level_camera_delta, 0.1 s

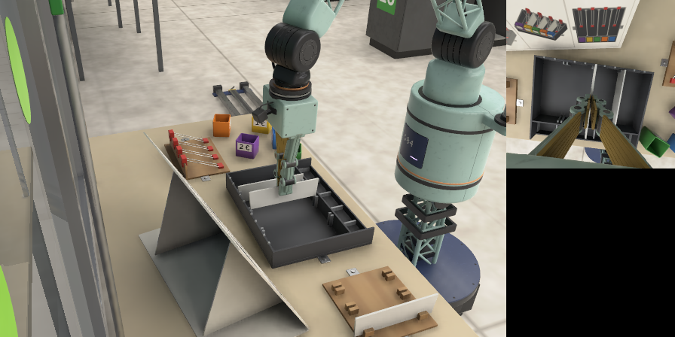R 85 661 978, 0 100 0, -35 0 94, 3. Camera 754, 1 53 85, 100 -1 0

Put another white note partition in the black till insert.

R501515500500500500498
